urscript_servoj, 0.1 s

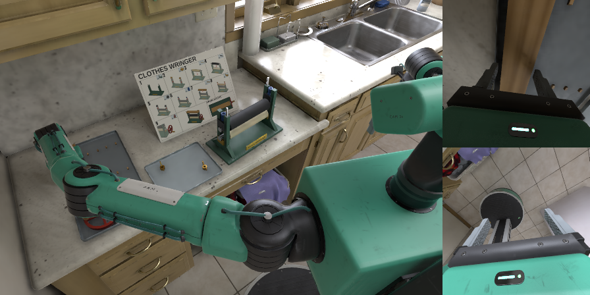R joints 105 63 -78 137 -67 102 -103, 364 -250 279, 0 0 -100, 0 -100 0, 110. L joints 87 64 -110 38 108 -75 -8, 572 788 35, 0 0 -100, 34 -94 0, 72. Torso joints 590. Base. Camera -145 378 856, 67 -13 -73, -20 -98 0
servoj([1.8285, 1.1017, -1.3592, 2.3883, -1.1629, 1.7798, -1.7983]) # right
rq_move(0) # right
servoj([1.5261, 1.1191, -1.9273, 0.6653, 1.8792, -1.3132, -0.1430]) # left
rq_move(89) # left
set_torso([0.590])
set_base([0.000, 0.000, 0.0000])

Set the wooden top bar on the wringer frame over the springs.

servoj([1.5199, 1.1194, -1.9256, 0.6650, 1.8808, -1.3089, -0.1440]) # left
set_base([0.000, 0.000, 0.0001])
